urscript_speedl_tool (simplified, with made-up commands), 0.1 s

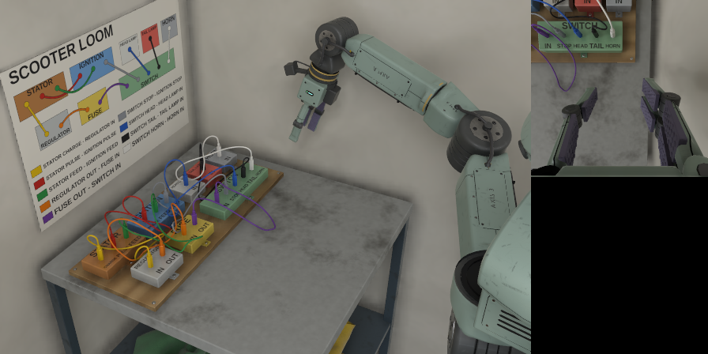R 78 709 1266, -26 95 15, 49 0 87, 60. Base. Camera 892, -1 56 83, 100 1 0

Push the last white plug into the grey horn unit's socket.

speedl(in_tool([-0.075, 0.006, -0.031, 0.00, 0.00, 0.00]), a=5)
rq_move(128)
set_base([0.000, 0.000, 0.00])
